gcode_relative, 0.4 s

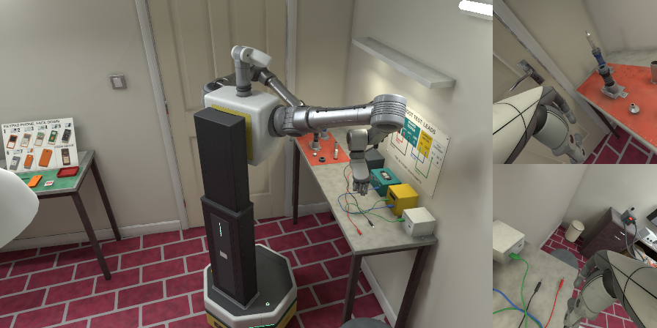R 205 -500 980, 14 8 -99, -77 -61 -16, 11, tips 17 31 122, 18 70 124, 7 47 80, -11 43 71. L 516 42 938, 5 1 -100, -87 -50 -5, 10, tips 17 -32 122, 18 -69 124, 7 -47 80, -11 -43 71. Base. Camera -1008 -894 1894, 64 55 -53, 62 -78 -5

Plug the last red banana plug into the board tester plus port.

T1 G91 G1 X0.1 Y0.4 Z0.2 A0.0 B0.0 C0.0 S11.4
T2 G91 G1 X0.1 Y0.4 Z-0.1 A0.0 B0.0 C0.0 S10.1
M100 (base) -3.9 -10.1 -9.0
